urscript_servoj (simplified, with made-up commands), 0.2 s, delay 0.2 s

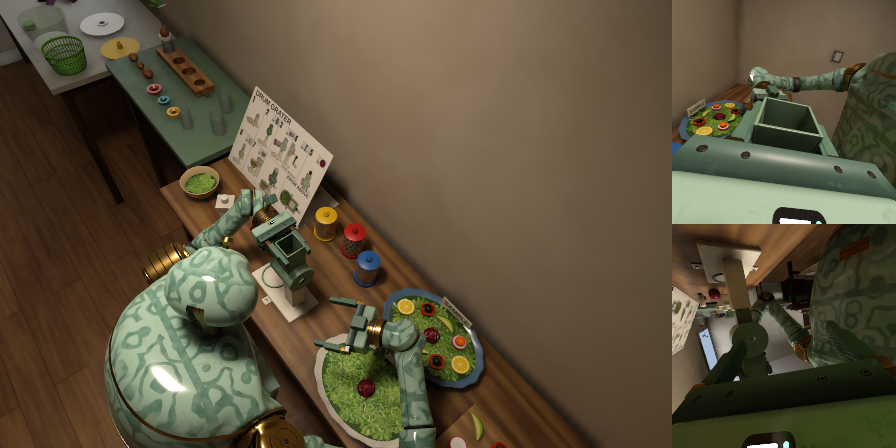R joints 70 38 -64 106 -69 84 -101, 373 -20 170, -56 78 -28, -80 -60 -8, 110. L joints 25 33 8 135 139 -84 -10, 376 132 279, 7 -100 -1, -100 -7 -1, 56. Torso joints 238. Base. Camera 55 -421 1275, 37 47 -80, 82 -57 5
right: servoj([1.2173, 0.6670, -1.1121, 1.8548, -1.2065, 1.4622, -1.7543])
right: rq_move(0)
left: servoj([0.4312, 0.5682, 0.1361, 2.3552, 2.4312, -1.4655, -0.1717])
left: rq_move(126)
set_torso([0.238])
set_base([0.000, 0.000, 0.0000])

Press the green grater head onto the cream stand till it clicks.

right: servoj([1.2203, 0.6645, -1.1118, 1.8526, -1.2065, 1.4632, -1.7520])
left: servoj([0.4074, 0.5508, 0.1392, 2.3493, 2.4281, -1.4934, -0.1708])
left: rq_move(162)
set_torso([0.237])
set_base([0.000, 0.000, 0.0001])
